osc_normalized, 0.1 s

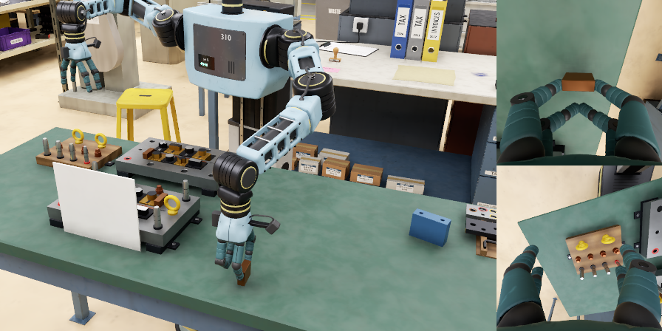R 303 -420 217, 0 0 -100, 0 100 0, 112, tips 19 -66 131, 19 66 131, -19 66 131, -19 -66 131. L 576 415 46, 0 0 -100, 95 32 0, 37, tips 19 25 130, 19 -28 131, -19 -6 125, -19 6 125. Base. Camera 1279 955 717, -73 -53 -44, -59 81 1

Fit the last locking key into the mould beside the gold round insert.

[0.000, 0.000, 0.000, 0.000, 0.000, 0.000, -1.00, 0.000, 0.000, 0.000, 0.000, 0.000, 0.000, 0.000, 0.000, 0.000, 0.000, 0.000, 0.000, -0.002, -0.001, 0.109, -0.001, -0.007, 0.000, 0.60, 0.000, 0.006, 0.003, 0.000, -0.010, 0.007, 0.000, -0.010, 0.004, 0.000, 0.010, 0.004, 0.000, 0.000, 0.000]
